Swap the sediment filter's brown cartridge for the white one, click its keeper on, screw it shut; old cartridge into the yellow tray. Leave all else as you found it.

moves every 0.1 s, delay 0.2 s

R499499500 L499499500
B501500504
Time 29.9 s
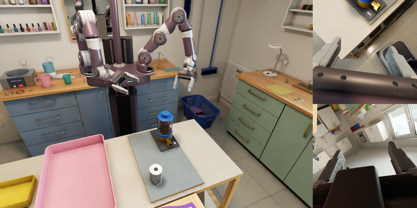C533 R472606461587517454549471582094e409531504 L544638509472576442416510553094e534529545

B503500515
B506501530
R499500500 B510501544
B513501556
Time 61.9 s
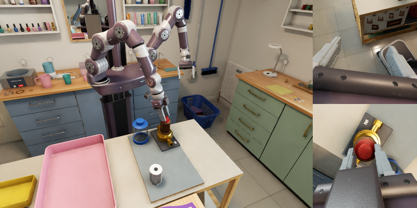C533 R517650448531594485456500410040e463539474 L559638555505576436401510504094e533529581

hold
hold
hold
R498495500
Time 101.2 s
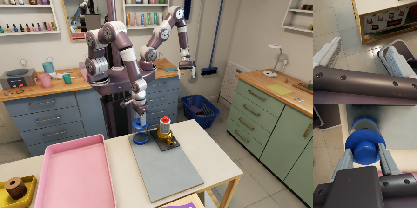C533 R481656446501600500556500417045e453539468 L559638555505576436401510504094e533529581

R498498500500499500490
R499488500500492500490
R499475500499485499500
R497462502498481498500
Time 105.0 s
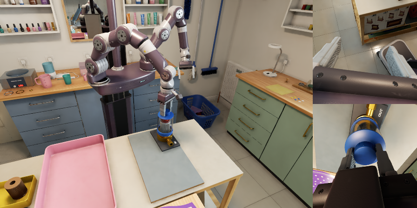C533 R517640448500600500564500577044e466543473 L559638555505576436401510504094e533529581

R498503500
R498504500
R498498500
hold
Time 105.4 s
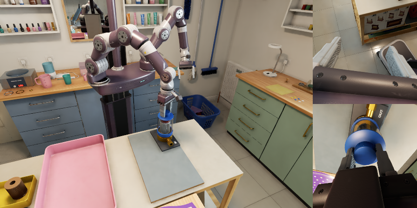C533 R517642448500600499564501576044e467543473 L559638555505576436401510504094e533529581

hold
hold
hold
hold
R498499500500523499500
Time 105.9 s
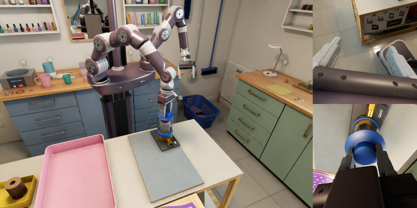C533 R517642448500600499564501577044e467543473 L559638555505576436401510504094e533529581

R498499500500546499500
R498499499500556499500
R498499499500557499500
R497499499500557499500
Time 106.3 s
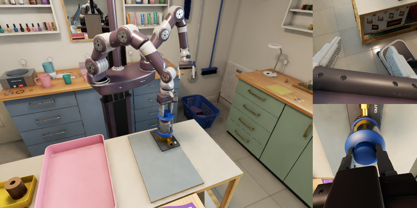C533 R517642448500600500594500534044e467543473 L559638555505576436401510504094e533529581

R497499499500557499500
R497499499499558499500
R497499499499558499500
R497499499499557499500
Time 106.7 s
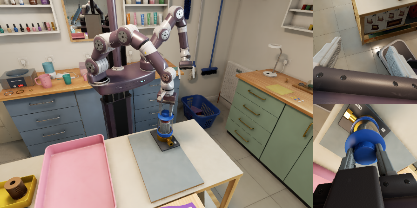C533 R517642448500600500588500453044e467544472 L559638555505576436401510504094e533529581

R497499499499557499500
R496499499499557500500
R496499499499557500500
R496499499498557500500
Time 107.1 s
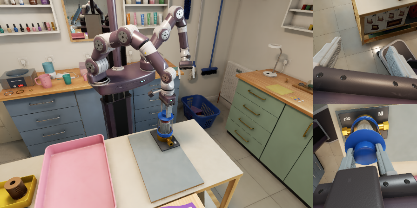C533 R517642448500600501525501403044e467544472 L559638555505576436401510504094e533529581

R496499500498557500500
R495499500498557500500
R495499500499557501500
R496499500499557501500
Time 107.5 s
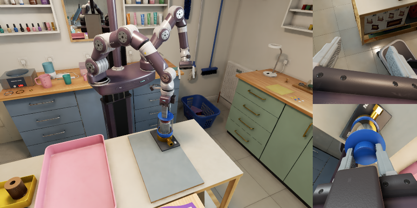C533 R517642447501600501446501416044e466543472 L559638555505576436401510504094e533529581

R496499500499557501500
R496499500499557501500
R496499500500557501500
R496499500500557501500
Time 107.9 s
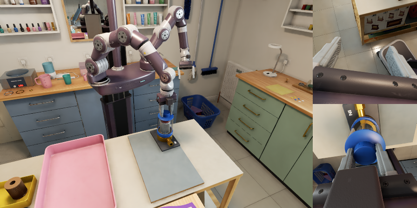C533 R517642447502600500401502483044e466543472 L559638555505576436401510504094e533529581

R497499500500557501500
R497499500500557501500
R497499500501557501500
R497499500501557501500
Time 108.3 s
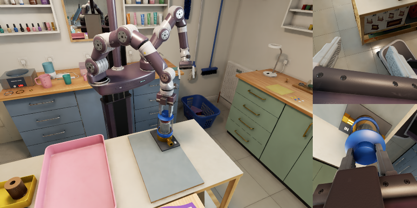C533 R517642447501600499421501562044e466543472 L559638555505576436401510504094e533529581

R497500500501557500500
R498500499501557500500
R498500499501553500500
R498500499501534500500
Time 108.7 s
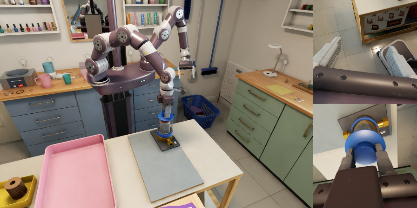C533 R517643448501600499493501600044e466544472 L559638555505576436401510504094e533529581

R498499499501513500500
hold
hold
R498499500500500500500
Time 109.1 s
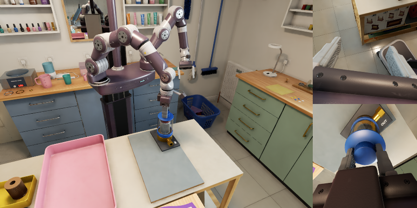C533 R517643448500600499523501597044e467544473 L559638555505576436401510504094e533529581

hold
hold
hold
R498499500500500500500
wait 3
R498499500500500500515
hold
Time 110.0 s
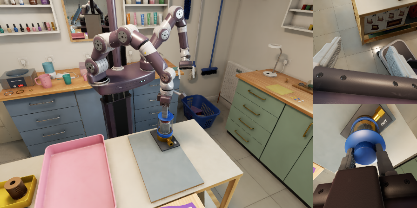C533 R517643448500600499523501597044e467544473 L559638555505576436401510504094e533529581

hold
hold
hold
R499499500501485500500
R499500499501463500500
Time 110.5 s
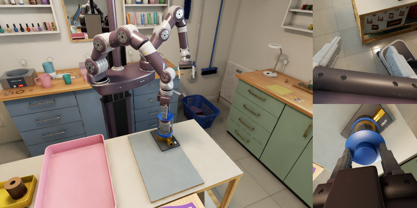C533 R517643448500600499523501597059e467544473 L559638555505576436401510504094e533529581

R498500499500448500500
R498499500500443500500
R498499500500443500500
R499499500500443500500
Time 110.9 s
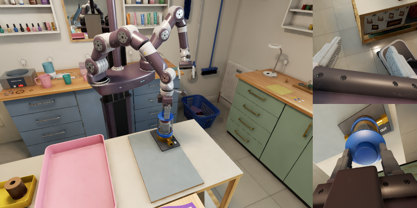C533 R517643447500600500469500595059e467544472 L559638555505576436401510504094e533529581

R498499500501443500500
R498499500501443500500
R498499500500443500500
R499499500500443500500
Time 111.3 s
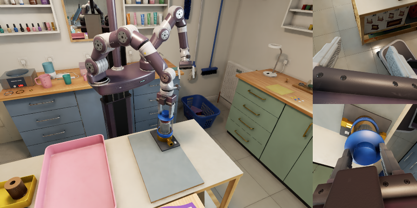C533 R516643447500600500409500541059e467544472 L559638555505576436401510504094e533529581

R499499501500443500500
R499499500500443500500
R498499500500443500500
R498499500500444500500
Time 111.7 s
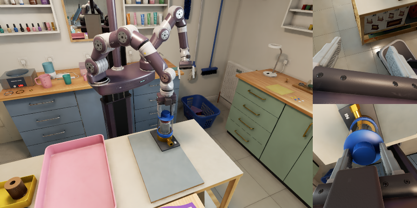C533 R517643447500600500408500460059e467544472 L559638555505576436401510504094e533529581

R498499500500444500500
R499499500500443500500
R499499500500443500500
R499499501500443500500
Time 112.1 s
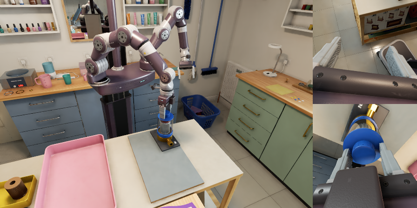C533 R516643447500600500457500410059e466544472 L559638555505576436401510504094e533529581

R498499501500458500500
R498499500500480500500
hold
hold
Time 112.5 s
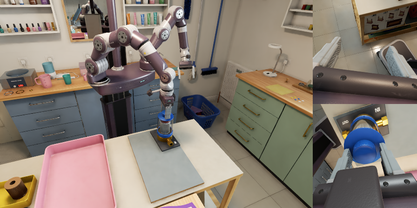C533 R517643447500600500534500406059e466544472 L559638555505576436401510504094e533529581

R499499500500500500460
R499499500500500500460
R499499501500500500460
R499499500500500500490
